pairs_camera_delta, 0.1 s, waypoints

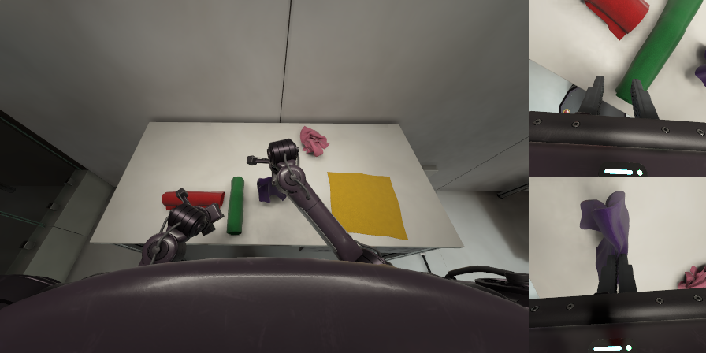R 46 7 684, -1 34 94, -1 -94 34, 2. L -184 147 638, 0 20 98, 87 -49 10, 34. Base. Head 0 58. Camera 1641, 0 -53 -85

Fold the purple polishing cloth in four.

R: position x=+0 y=-2 z=+2 grip=+1 | L: position x=+0 y=-2 z=+2 | base forward=-12 left=+0 turn_left=+0.0 | head pan=+0.0 tilt=-0.9
